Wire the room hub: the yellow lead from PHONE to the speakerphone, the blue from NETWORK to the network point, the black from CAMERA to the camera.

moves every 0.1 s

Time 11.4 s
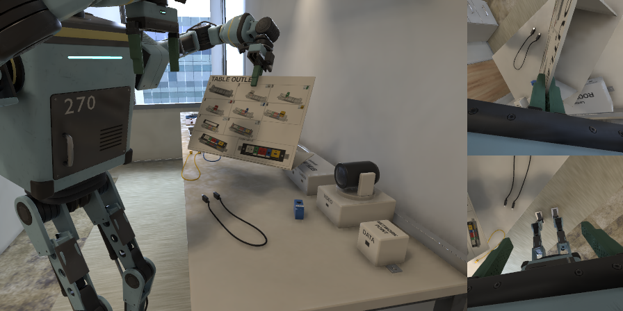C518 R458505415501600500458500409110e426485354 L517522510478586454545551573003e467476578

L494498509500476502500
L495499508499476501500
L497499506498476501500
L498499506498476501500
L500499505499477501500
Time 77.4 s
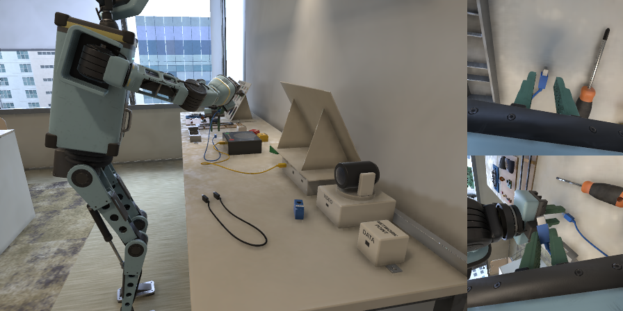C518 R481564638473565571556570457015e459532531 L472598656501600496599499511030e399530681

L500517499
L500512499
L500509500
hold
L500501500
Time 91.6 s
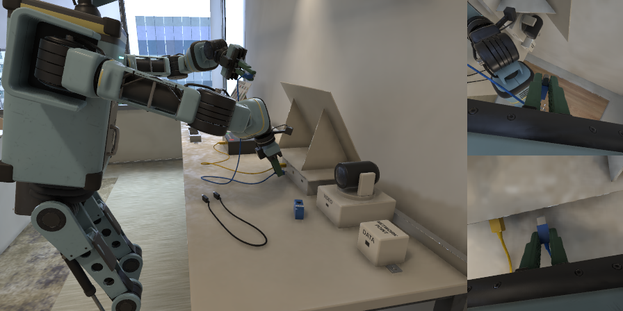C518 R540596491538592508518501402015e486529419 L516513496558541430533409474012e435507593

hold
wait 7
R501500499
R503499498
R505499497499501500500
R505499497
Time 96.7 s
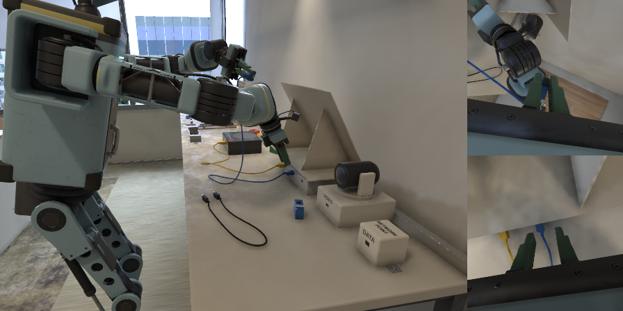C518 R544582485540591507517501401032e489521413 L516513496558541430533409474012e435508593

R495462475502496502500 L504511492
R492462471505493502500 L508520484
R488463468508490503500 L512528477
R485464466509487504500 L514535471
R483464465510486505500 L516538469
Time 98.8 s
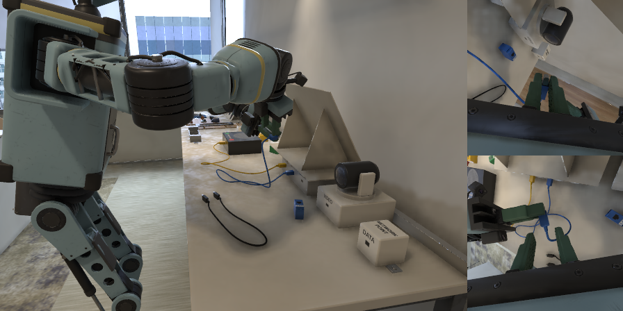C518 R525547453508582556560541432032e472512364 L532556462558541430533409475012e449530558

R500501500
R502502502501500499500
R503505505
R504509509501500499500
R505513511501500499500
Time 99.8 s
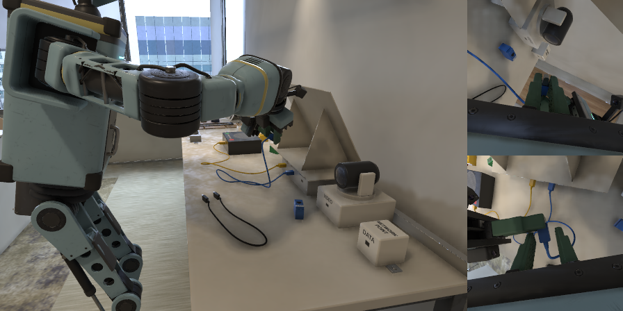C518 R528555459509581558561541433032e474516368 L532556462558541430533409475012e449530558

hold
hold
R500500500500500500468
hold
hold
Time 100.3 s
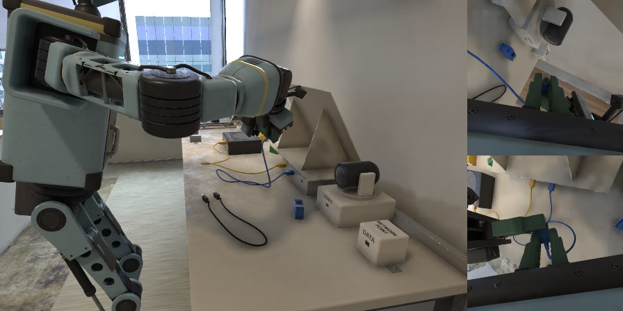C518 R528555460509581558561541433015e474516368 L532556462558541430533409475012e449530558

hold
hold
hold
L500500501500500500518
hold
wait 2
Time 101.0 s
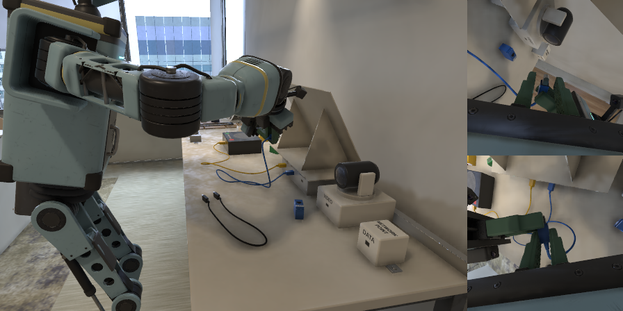C518 R528555459509581558561541433015e474516368 L532556462558541430533409475030e449530558

L498499501
L496497504
L493495509
R500500499 L489492513
R503502495499502499500 L486491516e494496522
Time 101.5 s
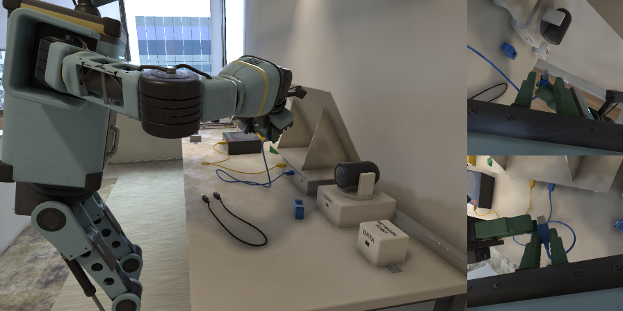C518 R528555459509581558561541433015e474516368 L529554465558541430533409475030e447530563

R506505489497505498500 L486491516e493496521
R510510480494509496500 L488492513
R515515469491514494500 L491494510
R519519461489517493500 L493495508
R522520457488519493500 L494495507
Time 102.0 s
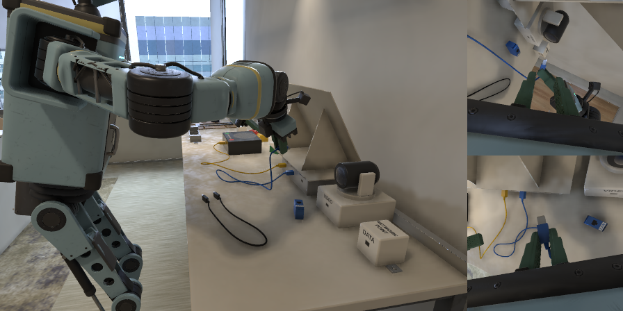C518 R535561446527586544549527417015e471515363 L524550472558541430533409475030e444529572

R522521455487519492500 L495496506
R522521454487519492500 L495497506
R521521454489517493500 L495497505
R520520455491514494500 L496498504
R519520457494509496500 L498499503
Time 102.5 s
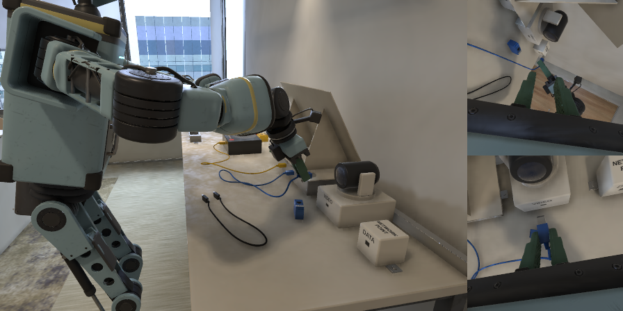C518 R546573421547587513521503402015e467516359 L521548475558541430533409475030e442528575

R517519460497505498500
R516518463e495499494 L500499500
R514517466
R512513472
R508508481
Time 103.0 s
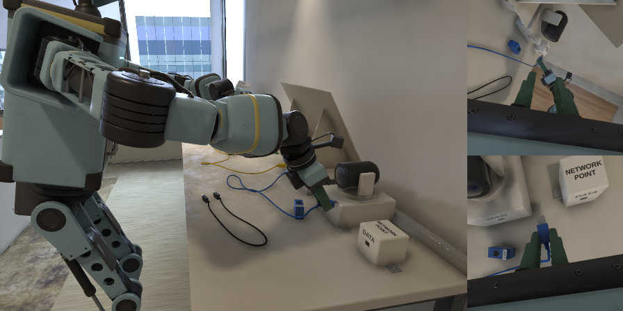C518 R554582402549587509517501401015e464517357 L521548476558541430533409475030e442528576

R504505490
R502502496
hold
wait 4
R500500501
hold
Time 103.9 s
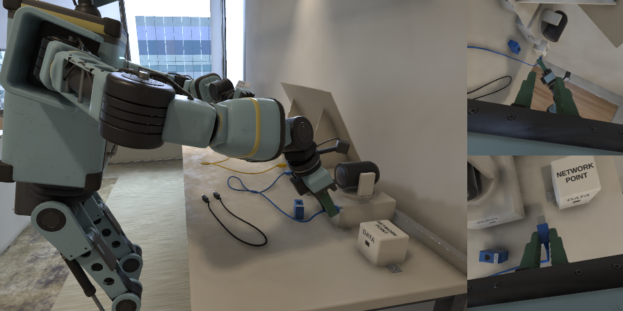C518 R556583400549587509517500401015e464517357 L521548476558541430533409475030e442528576

hold
hold
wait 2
R501504495
R503509489
R505515482
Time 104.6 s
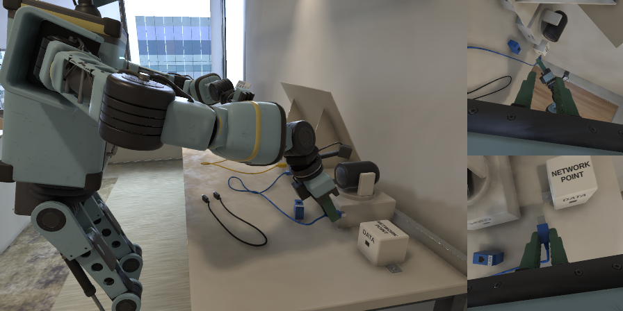C518 R557586397549587509517501401015e464518357 L521548476558541430533409475030e442528576

R507519476
R506522474
R506522476
R504517483
R502510491
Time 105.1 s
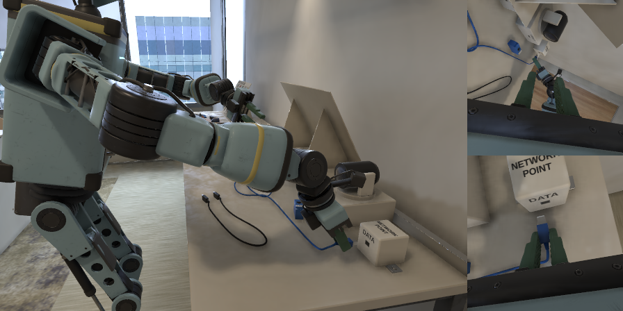C518 R559596385549587509517501401015e464521357 L521548476558541430533409475030e442528576

R501504496
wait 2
R500500500
hold
R502499499
R504499498500500499500
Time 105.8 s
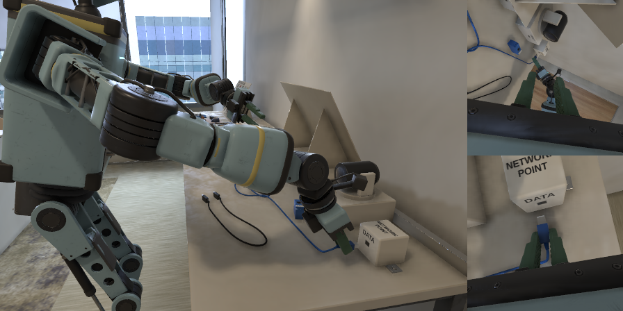C518 R560597384549586509517500401015e464522358 L521548476558541430533409475030e442528576

R506498498
R505499498500500499500
R505498498
R505499498
R506499500
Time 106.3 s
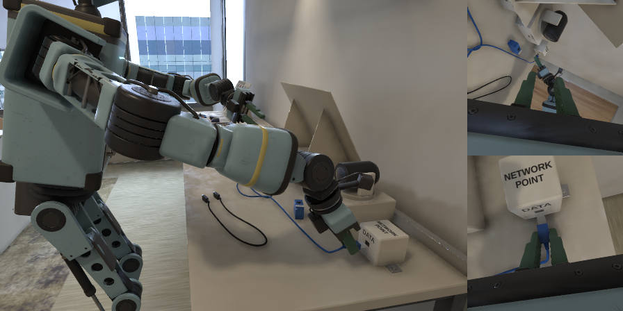C518 R563596383550586509517500401015e465522359 L521548476558541430533409475030e442528576

R506500501
R506500501
R506500501
R505500501
R506500501
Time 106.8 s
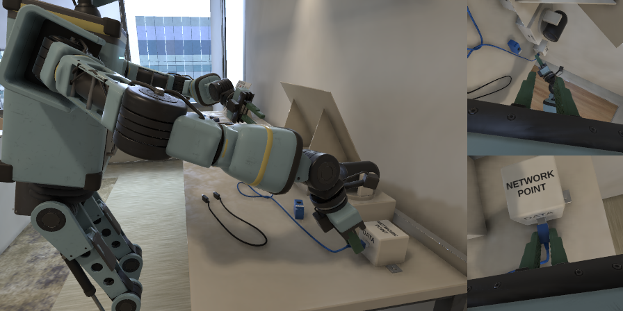C518 R565596384550586509517500401015e467523362 L521548476558541430533409475030e442528576

R507500501
R508500501500500499500
R508500501
R510500501
R512500502
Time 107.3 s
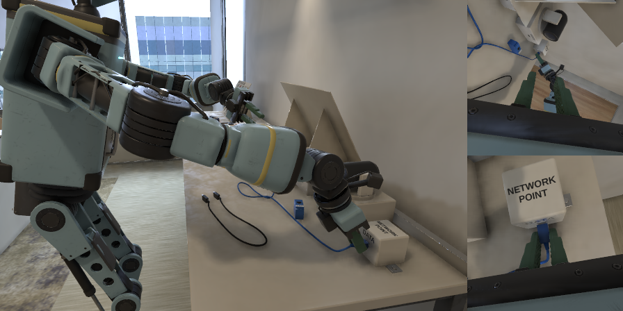C518 R568596384550586509517501401015e469524364 L520547476558541430533409475030e442528576

R512500502
R511500501
hold
hold
hold
R505501500
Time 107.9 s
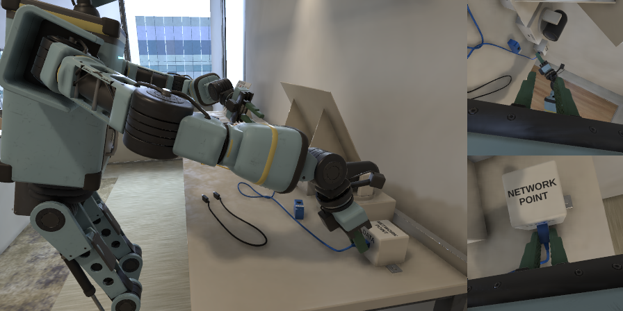C518 R568596384549587509517500402015e470524365 L520547476558540430533409475030e442528576

R500501500
R498501500
R499500500
hold
hold
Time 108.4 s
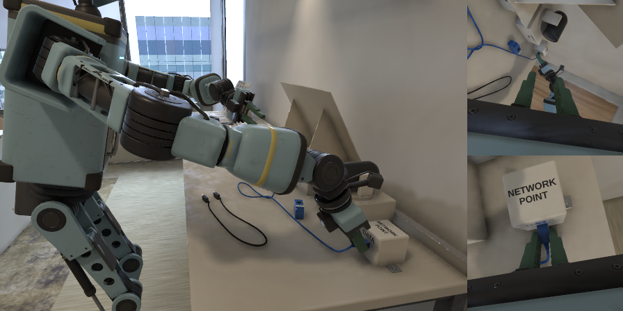C518 R568596384551586509517500401015e469524363 L521548476558541430533409475030e442528576

R499500500500500500517
hold
hold
hold
hold
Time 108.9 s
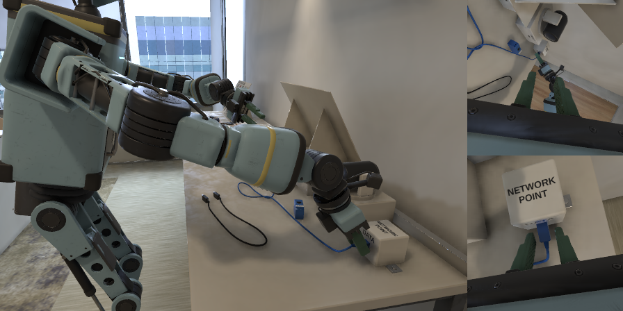C518 R567596384551586509517500401032e468524363 L521548476558541430533409475030e442528576

R499498500
R497494499
R493486498500500501500
R491479498
R491472498500500501500
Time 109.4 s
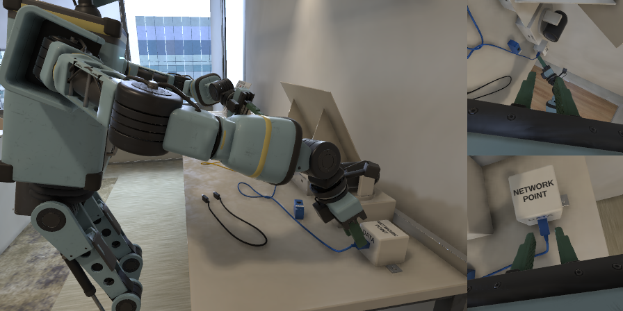C518 R564589383550586509517500401032e466521359 L521548476558541430533409475030e442528576

R491467500500499502500 L499501500500499501500
R491462506501498503500 L497504500501497504500
R489462513503498505500 L495507499501494507500
R484467521505496508500 L492512498501490511500
R478473529507494511500 L488517498502486515500
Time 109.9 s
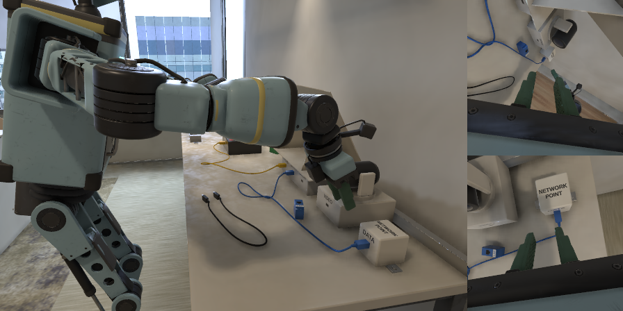C518 R557570390541590516521507403032e463513354 L518552475560550437548415478030e442531574

R472477537509493514500e503489501 L485520497503482519500
R468479541510492516500 L483523496503480521500
R468480542510491516500 L482523496503480521500
R469481541510491516500 L482523497503480522500
R469479542510492516500 L481523497503479522500
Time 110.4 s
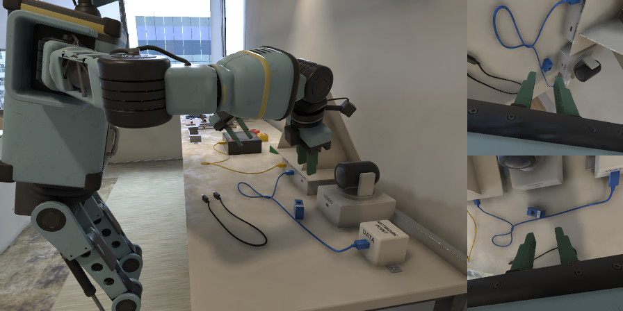C518 R540558412511593536530531410032e465510356 L508564474554575463581442499030e444536564

R467478543510492517500 L480523496503479522500
R467478542510491517500 L479523496503480522500
R469479541510491516500 L479522496503481522500
R469478541510492516500 L479522496503480522500
R470478540510492516500 L478522495503480522500
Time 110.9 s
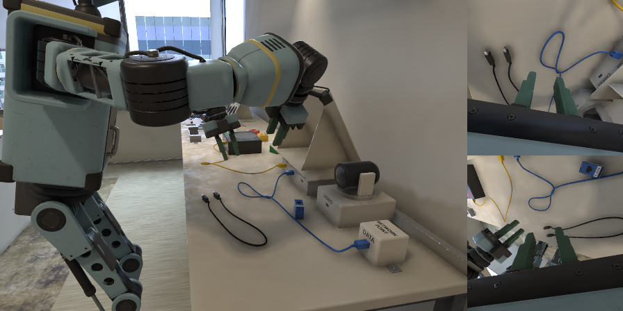C518 R523546434478583552530556423032e471510362 L497576472528594484592478531030e446539550

R479480531509493514500e512499515 L478523492502483519500
R491485520507494511500 L478524489501487516500
R505490508504496507500 L479524486501491512500
R514494499502498504500 L482522485500495509500
R515497495 L487517488500498505500
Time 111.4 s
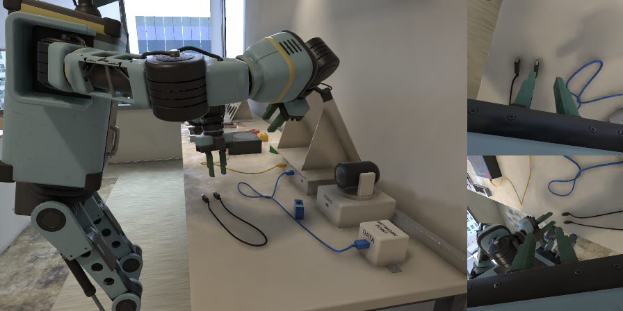C518 R523540440462573556527567431032e477510371 L486589465507599489588499548030e444545538

R511500495 L493510492499499502500
R506500497500500500500 L497504496
R502500499 L499501499
hold
hold
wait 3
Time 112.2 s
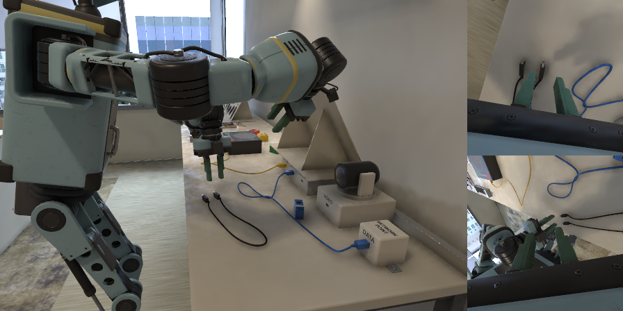C518 R525540439462573556527567431032e479510373 L484590464506599488588500548030e443546537

R501501499
hold
R500500500
hold
hold
L499504499501499501500
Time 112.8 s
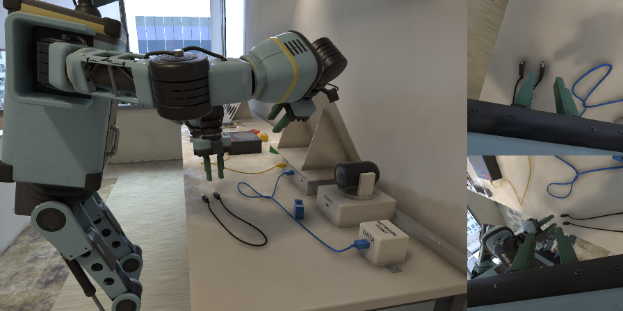C518 R525540439462573556527567431032e479510373 L484590464506599488588500548030e443546537

L499510499501498501500
L498517499501497501500
L497521499501496501500
L497522498501497501500e497504496
L500520498
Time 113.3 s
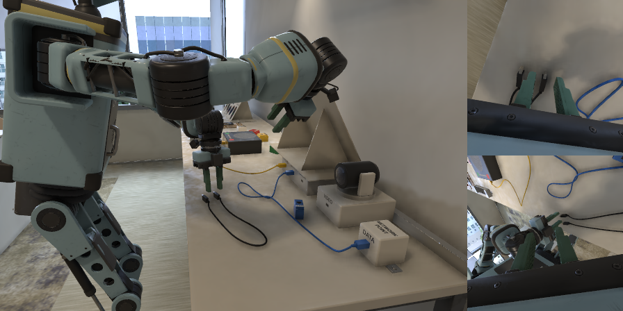C518 R525540439462573556527567431032e479510373 L483600463505599491585501553030e442549535

L501515499
L500510499
hold
L500501500
L500500500500500500470
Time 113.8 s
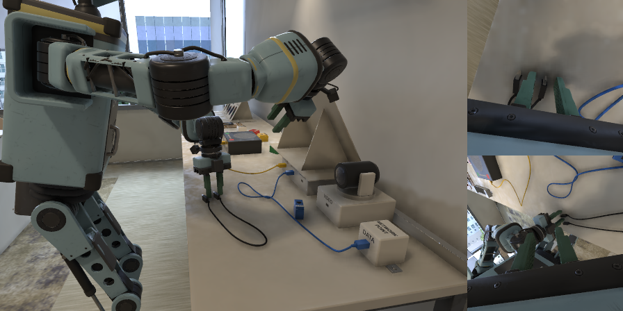C518 R525540439462573556527567431032e479510373 L483604462505599491585501553030e441550534

hold
hold
hold
hold
hold
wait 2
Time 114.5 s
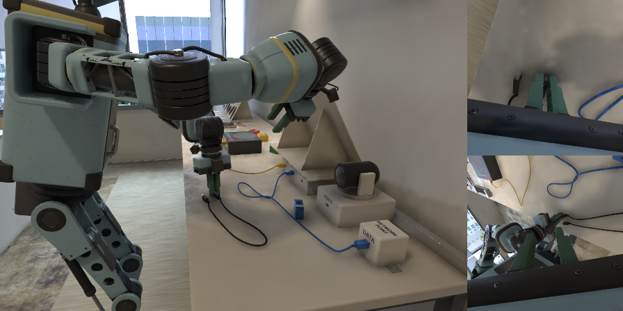C518 R525540439462573556527567431032e479510373 L483604462505599491585501553008e441550534

L500496501
L499490501
L499482502
L499476503
R500501501 L502470504499501499500
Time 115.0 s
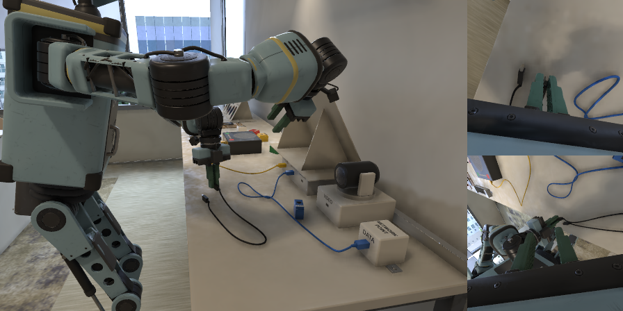C518 R525540439462573556527567431032e479510373 L483595463505599490585501553008e442548535

R499501502 L506468505498503496500
R498502505499498499500 L515471507496508492500
R496503508499497499500 L524474509495513488500
R495505511499497498500 L532476511493517484500
R495506511498497498500 L538478512491519481500
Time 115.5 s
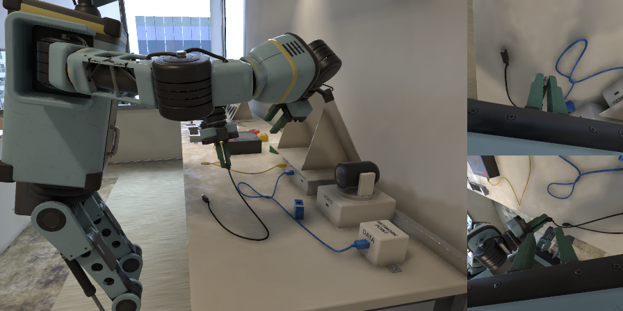C518 R524542443462575554531565431032e479510374 L495580468522595478593486533008e445543545

R495505512498496498500 L536481511490521480500
R495505512498496498500 L531483508490521480500
R494505512498496498500 L524487504490520481500
R494505511498497498500 L517490500491520481500
R495505511498497498500 L513492498491520481500
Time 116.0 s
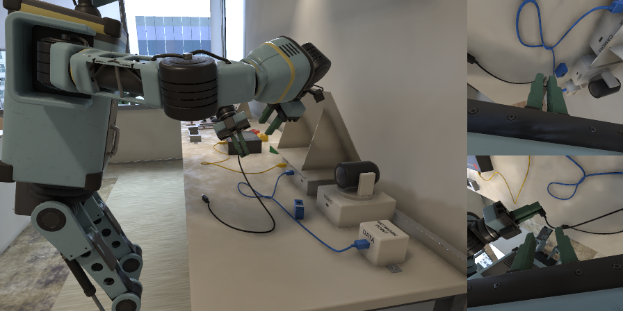C518 R521545449461579548538561431032e481511377 L509573470539577450590455502008e442543558

R495505512498496498500 L511493498490520480500
R494506513498496498500 L509494498490520481500
R493508512499497498500 L507495498491518483500
R492512512499497499500 L505495498494514487500
R490517513499498499500 L504497499496509491500
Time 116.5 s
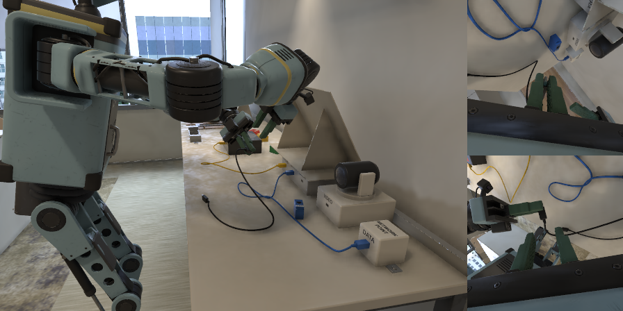C518 R517550456460581543544558432032e482512380 L513570469539555427570430485008e438546565

R490520513 L502498499497505495500
R490520510 L500500500499502498500
R492515507
R495509505
R498504503
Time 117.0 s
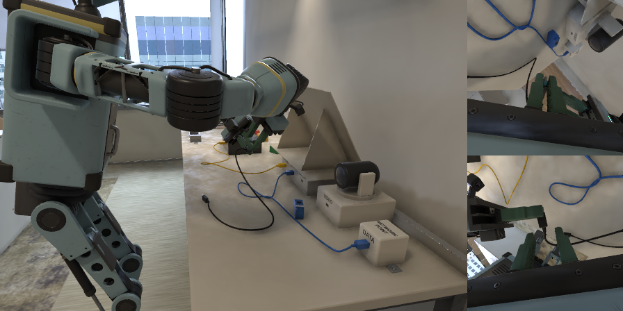C518 R513558461461582543545557431032e482516381 L513570469539553424567428484008e437547565

hold
hold
hold
R499503502
R497506504501500499500
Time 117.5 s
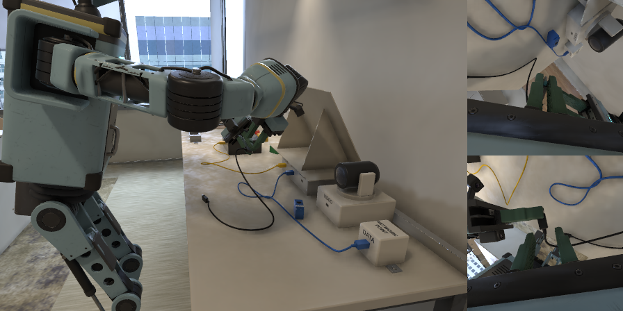C518 R513559462461582543545557432032e482517381 L513570469539553425568428484008e437547565

R495510507e499501499
R494512508501500499500
R493513509
R493513507
R495509505
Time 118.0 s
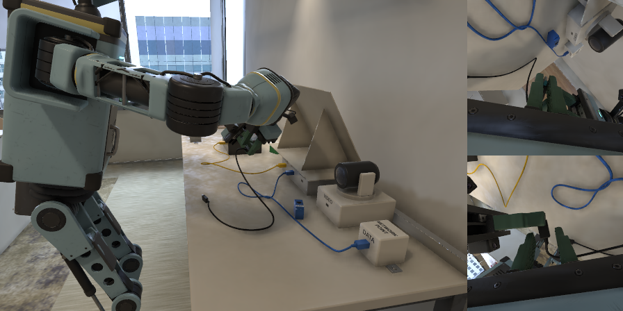C518 R510565466462581544546558432032e482519382 L513570469539553425568428484008e437547565

R497507504
hold
hold
R500500500500500500468
hold
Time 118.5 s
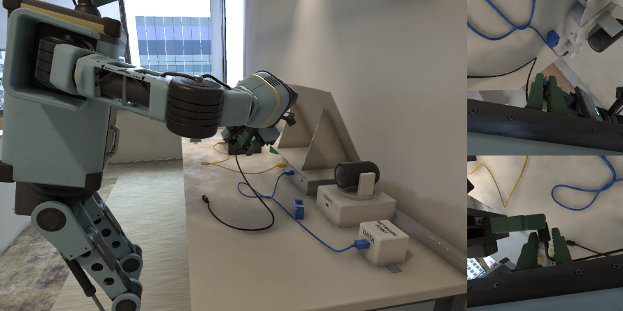C518 R509567466462581544546558432016e482520382 L513570469539553425568428484008e437547565

R500500500
hold
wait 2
L500500500500500500522
hold
hold
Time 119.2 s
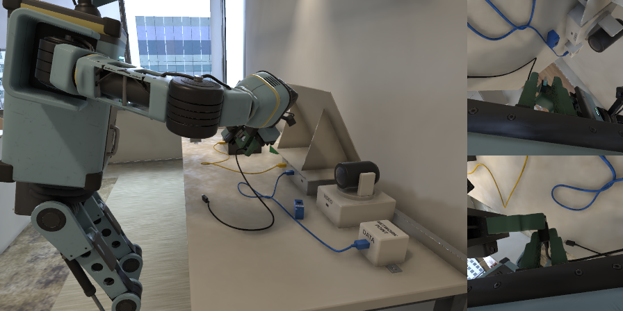C518 R509567466462581544546558432015e482520382 L513570469539553425568428484029e437547565

hold
hold
hold
L499499501
L498497504
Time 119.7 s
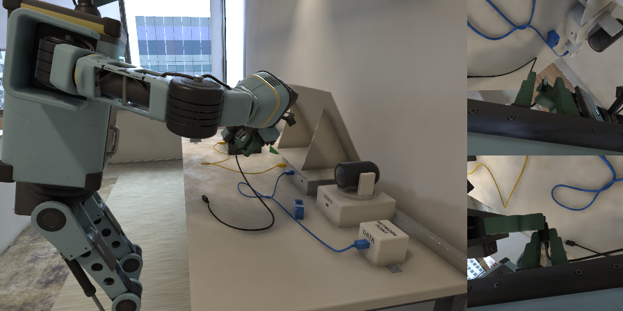C518 R509567466462581544546558432015e482520382 L513569469539553424568428484030e437547565

L496494509
L493490514
L490488518
L488488520501498502500e493493522
R500499499 L488493517502495505500e495492518
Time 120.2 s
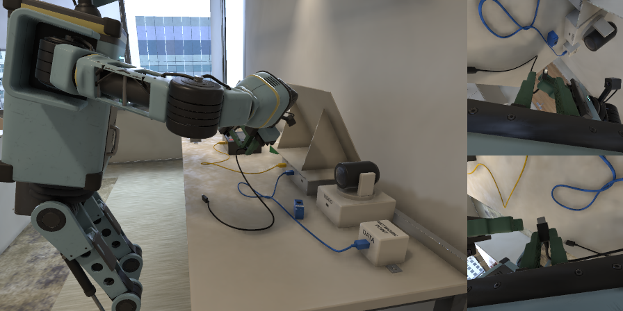C518 R509567466462581544546558432015e482520382 L508564478540554426569429485030e434545574

L489500511504491509500
L489510503506487514500
L491519496508482517500
L492523492509480518500
L492523490509480519500
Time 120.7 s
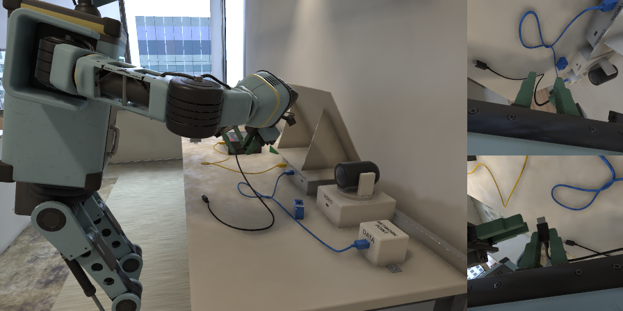C518 R509566466462581544546558432015e482520382 L503572478540574447588453501030e436544571

L489521489508481519500
L484518487508481518500
L475515484509481518500
L466511479510480519500
L460508476509479520500
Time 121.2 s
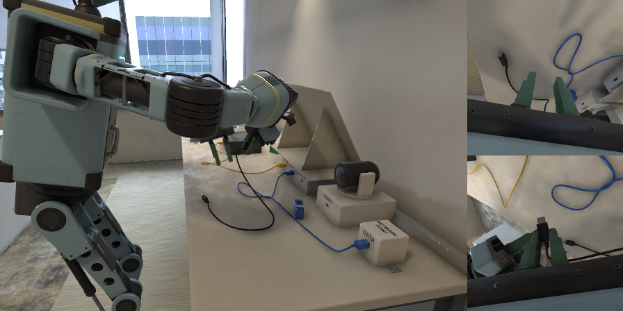C518 R509566466462581544546558432015e482520382 L490580469526593474594483530030e442545554

L458507475509480520500
L463508478508483517500
L472512482506487513500
L482516487504492508500
L491519492502496504500
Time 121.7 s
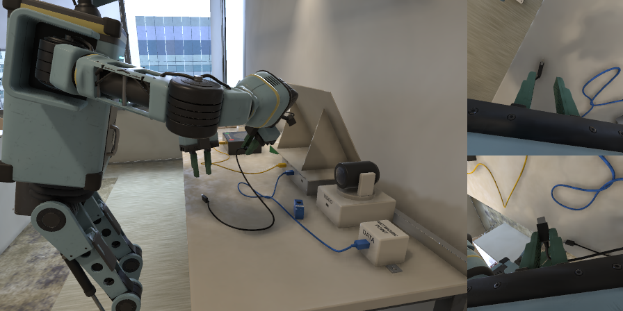C518 R509566466462581544546558432015e482520382 L474586459507599489585500552030e443547536

L497517496501498502500
L500513498
L500508499
hold
hold
hold
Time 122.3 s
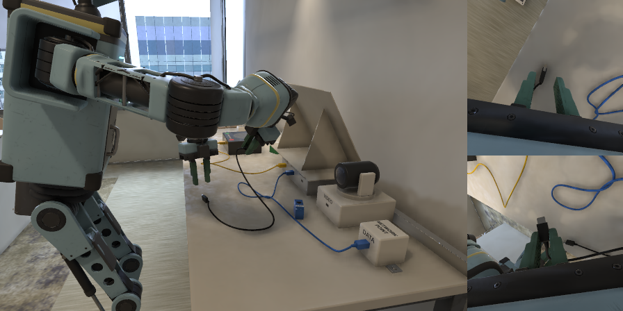C518 R509566466462581544546558432015e482520382 L474591458506599490585500553030e441550534

L501504500
L501510499499501500500
L501516498
L501520498500501499500
L501520497500501499500
